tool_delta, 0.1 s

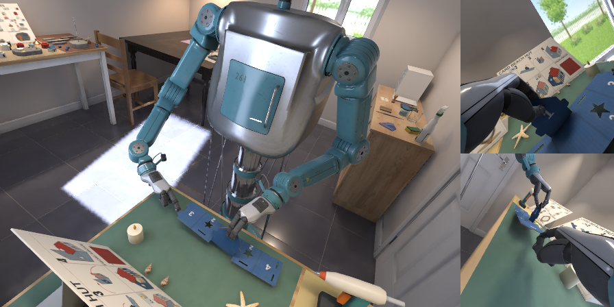R -126 669 548, 27 92 -29, 58 -39 -72, 0, tips 33 78 94, 29 110 121, 5 40 64. L 91 585 409, -44 86 -24, 56 48 68, 0, tips 14 -41 123, 19 -54 125, 4 -50 125. Base. Camera 687, 9 59 80, 99 -14 0

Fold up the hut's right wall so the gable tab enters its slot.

R505517503499498498500t500500500i500500501m500500500 L500502500503499500500t500479490i500515493m501512493
